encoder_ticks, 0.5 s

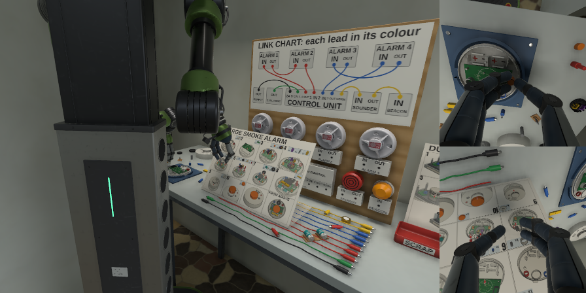R joints -2 -47 142 -31 -106 -44, 201 -281 164, 32 -6 -95, 67 72 18, 23, tips 0 -21 145, 12 20 146, -12 20 146. L joints -39 2 92 -38 -93 -91, 430 17 69, -1 -3 -100, 62 78 -3, 3, tips 0 11 146, 12 -10 147, -12 -9 147. Torso joints 738. Base. Camera -735 -308 474, 96 4 -27, 5 -100 1
2022,1515,3663,1691,842,1548,23,0,-21,145,12,20,146,-12,20,146,1603,2074,3093,1613,989,1009,3,0,11,146,12,-10,147,-12,-9,147,738,0,0,2048

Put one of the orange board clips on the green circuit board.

2022,1514,3663,1691,842,1548,24,0,-21,146,12,20,147,-12,20,147,1593,2072,3060,1618,1027,1022,0,0,9,145,12,-8,146,-12,-7,146,738,0,0,2048
